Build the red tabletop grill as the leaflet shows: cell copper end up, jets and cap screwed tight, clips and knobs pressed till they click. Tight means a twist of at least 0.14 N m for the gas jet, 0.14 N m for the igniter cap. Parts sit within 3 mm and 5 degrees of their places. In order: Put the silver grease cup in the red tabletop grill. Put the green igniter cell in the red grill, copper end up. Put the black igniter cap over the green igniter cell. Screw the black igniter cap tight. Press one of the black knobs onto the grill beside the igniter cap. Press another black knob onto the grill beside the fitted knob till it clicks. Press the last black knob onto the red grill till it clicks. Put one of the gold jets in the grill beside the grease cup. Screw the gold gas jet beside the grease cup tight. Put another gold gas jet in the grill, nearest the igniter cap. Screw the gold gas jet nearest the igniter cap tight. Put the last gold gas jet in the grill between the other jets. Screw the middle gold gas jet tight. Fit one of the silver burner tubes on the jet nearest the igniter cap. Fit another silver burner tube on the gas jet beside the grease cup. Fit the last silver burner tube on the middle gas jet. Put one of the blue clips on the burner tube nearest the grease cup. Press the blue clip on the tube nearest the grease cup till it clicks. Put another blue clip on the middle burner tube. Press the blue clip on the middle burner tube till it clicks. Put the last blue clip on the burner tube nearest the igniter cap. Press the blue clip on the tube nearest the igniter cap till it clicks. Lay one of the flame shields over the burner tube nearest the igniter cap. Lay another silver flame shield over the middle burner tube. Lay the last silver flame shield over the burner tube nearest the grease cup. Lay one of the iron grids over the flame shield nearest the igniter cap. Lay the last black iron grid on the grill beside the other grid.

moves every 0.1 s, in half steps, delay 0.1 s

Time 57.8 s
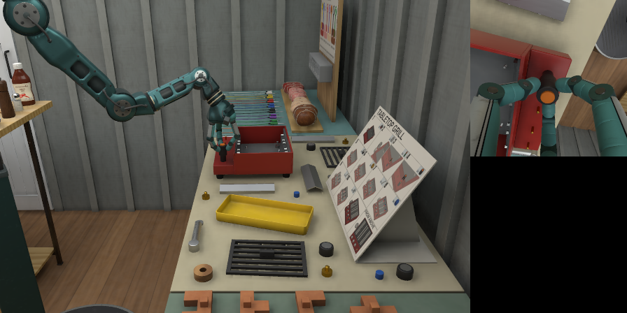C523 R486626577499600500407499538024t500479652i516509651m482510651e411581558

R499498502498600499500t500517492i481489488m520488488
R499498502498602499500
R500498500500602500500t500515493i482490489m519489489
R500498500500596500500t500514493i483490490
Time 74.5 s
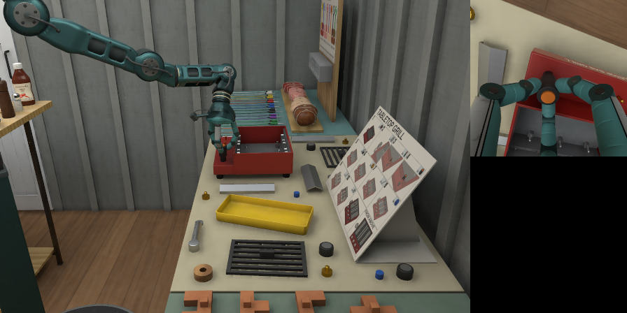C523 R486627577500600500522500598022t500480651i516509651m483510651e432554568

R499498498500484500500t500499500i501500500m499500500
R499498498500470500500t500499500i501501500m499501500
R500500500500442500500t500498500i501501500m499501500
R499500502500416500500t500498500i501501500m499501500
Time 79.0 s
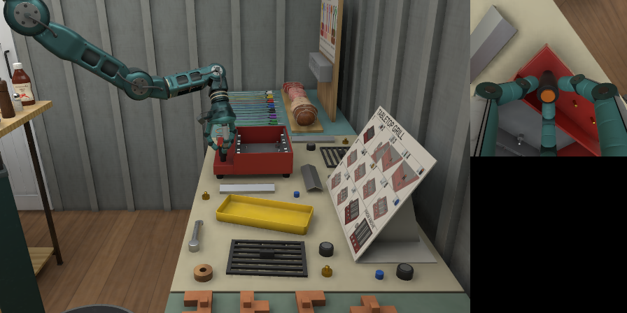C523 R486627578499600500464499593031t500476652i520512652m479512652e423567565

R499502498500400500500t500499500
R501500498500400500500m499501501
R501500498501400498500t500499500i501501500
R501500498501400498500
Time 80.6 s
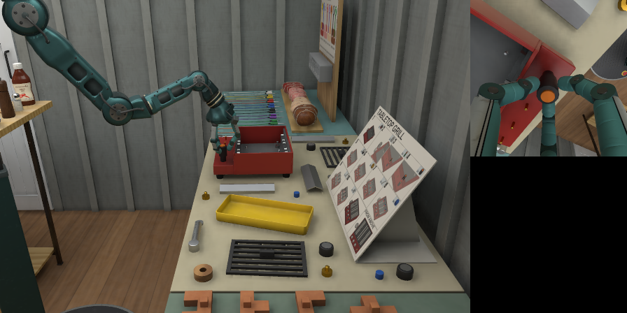C523 R486627577500600500400500502028t500477653i519511652m482511652e408583554

R502500501500598500500i490495495m510494495
R502500499500602500500t500512495i489494494m513492493
R501498498498600499500t500513494i488493493m515491492
R501498498498600499500t500514494i486492493m517490491
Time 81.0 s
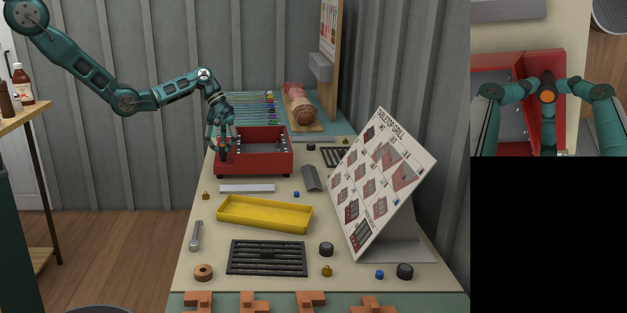C523 R486627578499600501425499566023t500479652i516509650m483510651e413579560

R501498498500600500500t500515493i485491492m518489490
R501498498500600500500
R501498498499592502500i486492492m517490490
R501498498499584502500
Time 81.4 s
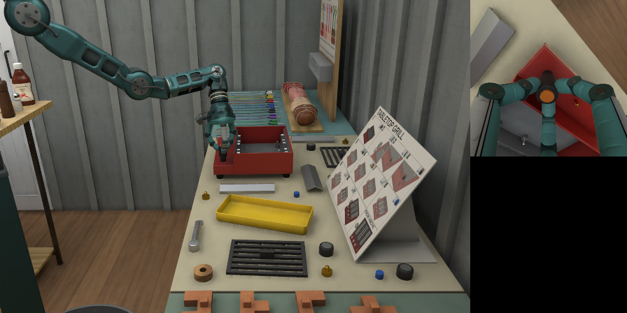C523 R486627578501600500486500599022t500479652i515509650m484509651e423567566

R499498498499564502500t500514494i487492493m516490491
R499498498500532500500
R497498495502510501500
Ri487492493m515490492
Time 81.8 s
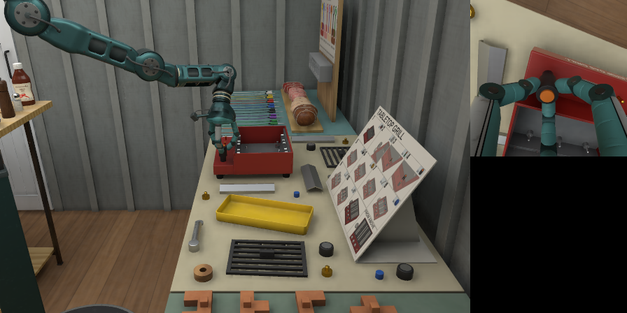C523 R487627578500600500523500597022t500479652i516509651m484509651e432554568

hold
Rt500512494i488492493m515490491
R499498498502498501500t500506497i494496497m508495496
R499498498502494501500t500500501i499500500m501500500
R497498497500488500500t500499500i501500500m499500500
R497500497500478500500t500499500i501501500m499501500
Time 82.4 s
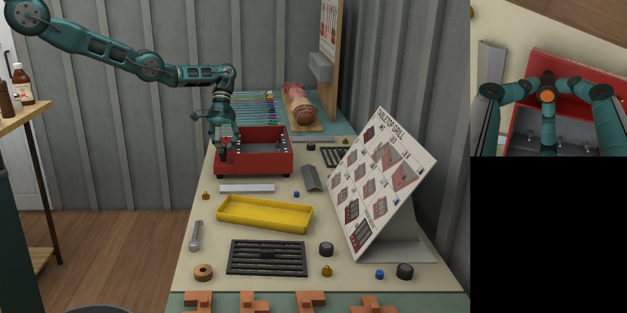C523 R487627578500600500522500598024t500478652i516509651m483510652e432554568

R499502498502454501500t500498499i501501499m499501499
R500502500502424501500t500497499i502501499m499501499
R499502502500406500500t500498500
R499500502500400500500
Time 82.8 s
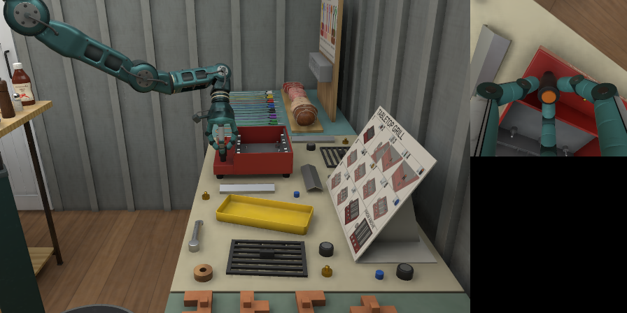C523 R486627577500600500490500600029t500476652i519511651m480511652e425564566

R500500500500400500500i501501501m498501501
R500500500501400498500t500499500i502501501
R498502499501400498500i502501501
R499502498500398500500i502501501m499501500
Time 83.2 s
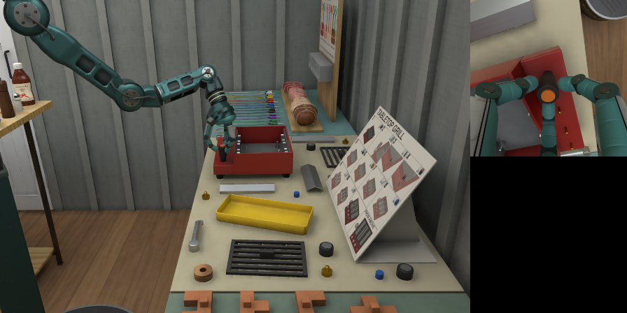C523 R486627577499600500427499568032t500475652i520512651m479512652e415577561

R501500498500400500500
R501500498502400501500
R500500500502422499500
R501500498501460498500
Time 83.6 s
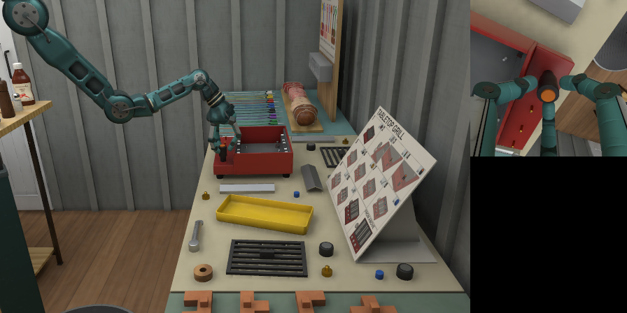C523 R486627577499600500400499502034t500474652i522513652m478513652e409583555

R501500498
R500500500
hold
Rt500504500i496498500m504498500
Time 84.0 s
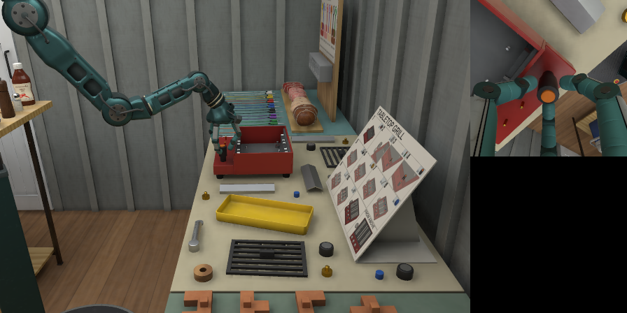C523 R486627577500600500401500484035t500474652i522513652m478513652e408584553

R500500500500504500500
R500500500500512500500m504498500
R500500500500522500500t500504500i496498500m504498500
R498500499500544500500i496498500m504498500
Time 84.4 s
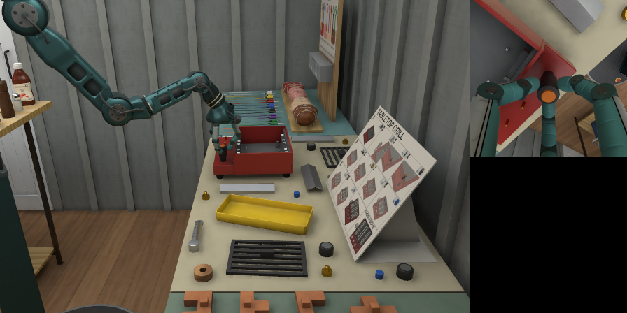C523 R487627577500600500401500488027t500478652i519511652m481511652e408584553

R498500501500572500500t500499500i499499499m501499499
R499500502500592500500t500510495i486492492m514492492
R500500500499600502500t500519490i477487485m524486484
R502500501500602500500t500527485i471483479m530482478
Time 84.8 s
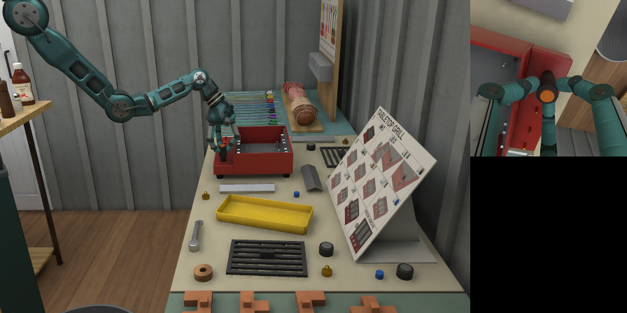C523 R486627577500600500406499534024t500478652i516509652m483510652e410581557

R502498499498602499500t500528484i470483478m531482476
R501498498498600499500i470483477m531482476
R501498498500600500500m531481476
R501498498500596500500i471483478
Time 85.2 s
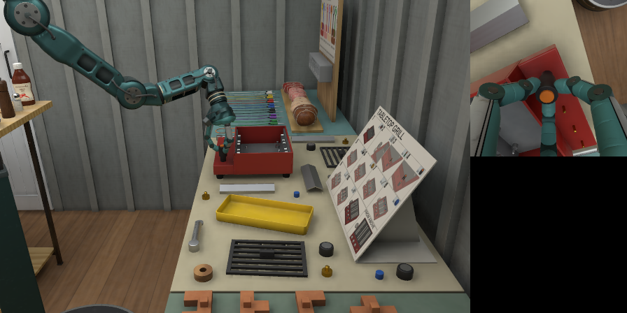C523 R486628578500600500460500592021t500479652i515508651m484509651e421569565

R499498496499592502500m531481476
R496498499501582502500i468481476m530482477
R498498501502552501500t500524486i468481476m532481476
R501498502500522500500
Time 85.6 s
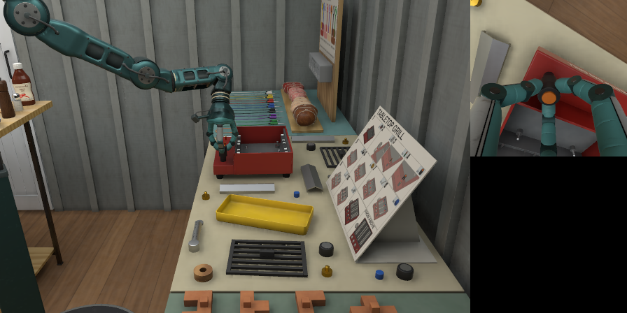C523 R486627577500600500518500598021t500483650i515509651m482511652e431555568

Rt500522487i471483478
hold
Rt500517491i477487485m527484483
Rt500506497i492495496m510494496
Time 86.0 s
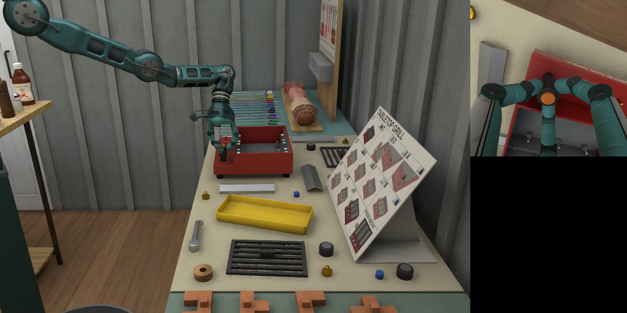C523 R486627577500600499521501598021t500483650i515509651m482511652e432554568

R502498501502502501500t500499500i501500500m500500501
R502500499502500501500t500499500m499501500
R501500498502496501500t500500499i501500500m498501500
R500500500500486500500t500499499i501500499m498501499
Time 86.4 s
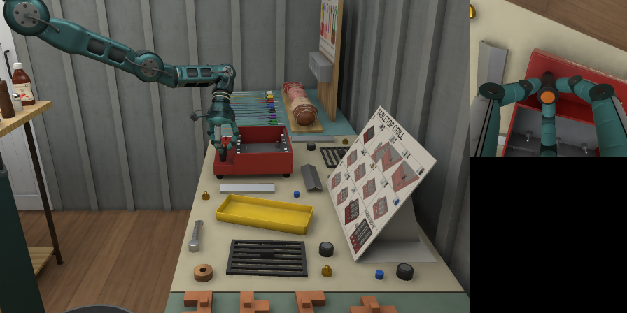C523 R486627577500600500520500598025t500480651i517510652m481511653e432554568

R500500500500472500500t500498499m498501499
R499502502500444500500t500498500i500500499m498501500
R499502502500416500500t500499500
R500500500501402498500t500501500
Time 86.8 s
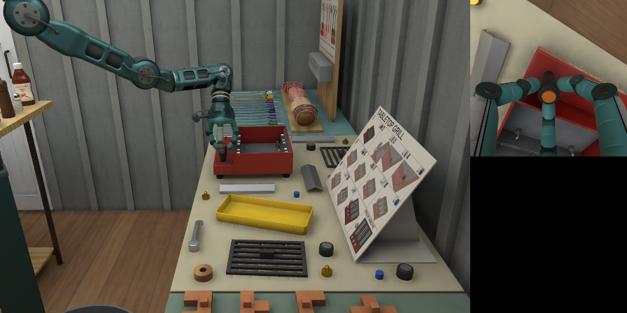C523 R486627577499600500490500600029t500478650i519511651m479512652e424566566

R498500499501400498500
R498500499500400500500
R500500500500400500500
R501500498500400500500t500501500
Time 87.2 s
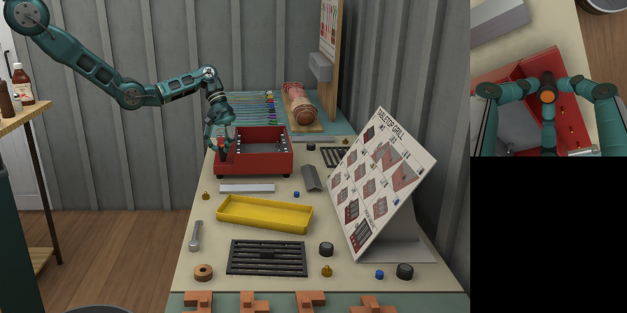C523 R486627577499600500433499574029t500478651i519511651m478513652e416576562

R498502499500400500500
R498502499500400500500
R500500500501406498500
R501498498502440499500t500502500
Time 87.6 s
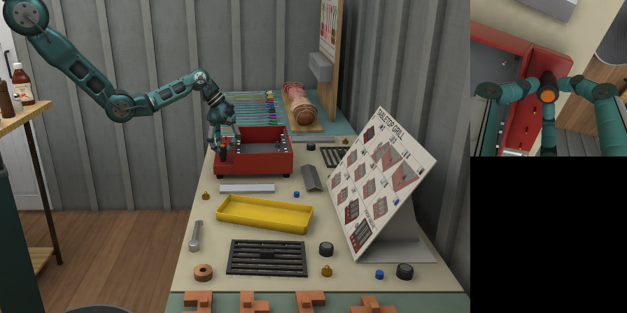C523 R486627577499600499400499503030t500478651i519511651m478513652e409583554

R500500500502476499500t500502499
R500500500500496500500
Rt500502499
Rt500497501i501500501m502499500
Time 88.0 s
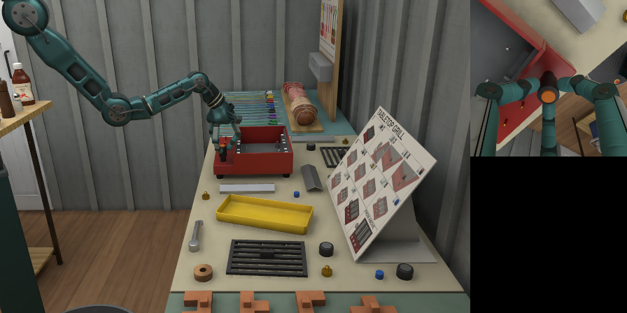C523 R487627577500600500401500484029t500478651i519511651m478513652e408584553

R498500501500504500500i499499501m504498500
R498500499500508500500
R500500500500516500500t500498501i497498501m504498500
R500500500500530500500i497498501m504498500
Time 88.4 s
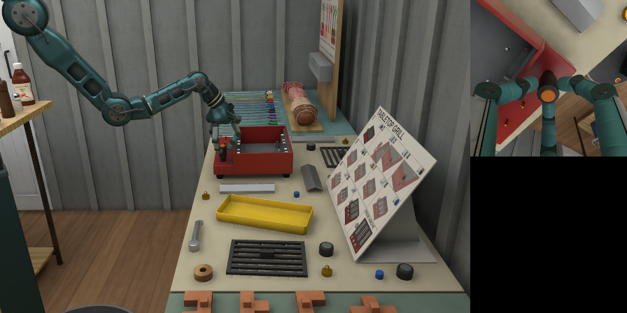C523 R486627577500600500401500487029t500476652i518511652m481511652e408584553

R500500500499558502500t500510497i488493494m513493494
R500500500499584502500t500521490i475486483m525486483
R501500502500598500500t500528484i467481473m533481473
R504498501499602498500i470483476m531482475
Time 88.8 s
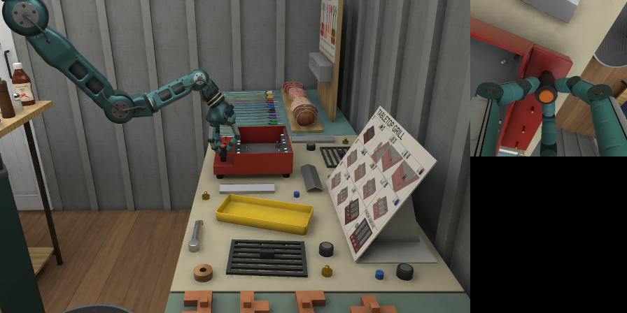C523 R486627577499600500403499525021t500478652i515508651m485509651e410582556

R505498497498604499500i471483477m529483477
R503498495500604500500m528483478
R501498498500604500500i469482476m530483477
R503498497498604501500i471483478
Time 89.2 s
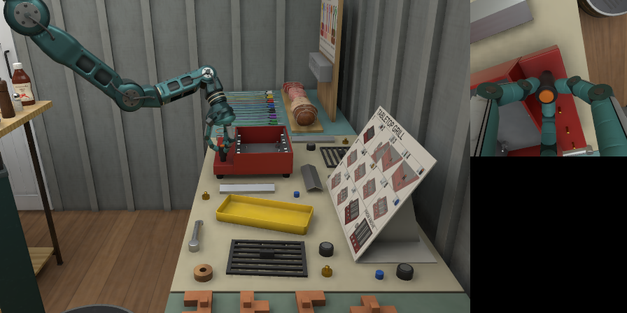C523 R486628578500600501443499582020t500478651i514508650m485508650e417574563

R502498494498598501500
R500498492499590502500m528483478
R495498495501568502500
R499498496500538500500t500525486i470482477
